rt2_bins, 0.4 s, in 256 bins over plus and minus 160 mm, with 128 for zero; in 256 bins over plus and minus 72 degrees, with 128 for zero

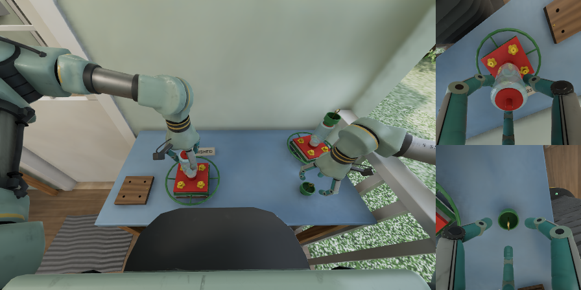R 361 -368 94, 0 0 -100, -63 78 0, 65, tips 0 -40 147, 35 20 147, -35 20 147. L 403 96 186, 0 0 -100, 2 100 0, 57, tips 0 37 146, 29 -18 145, -33 -19 146. Base. Camera 103 -3 597, 66 -1 -75, -1 -100 0

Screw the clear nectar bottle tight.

0 128 128 128 128 128 128 138 128 128 128 128 128 128 128 128 128 128 128 129 128 128 213 156 128 128 128 127 129 128 128 128 128 128 128 128
